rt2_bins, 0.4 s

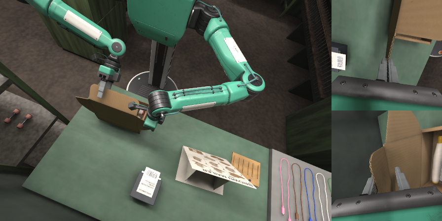R 602 -50 268, 83 4 -56, -56 -3 -83, 39. L 621 188 212, 3 -9 -100, -100 -5 -2, 2. Base. Camera 857 250 864, -46 -3 -89, -36 92 15

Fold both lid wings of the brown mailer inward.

0 123 124 168 122 211 126 164 128 128 128 128 128 128 255 128 128 128
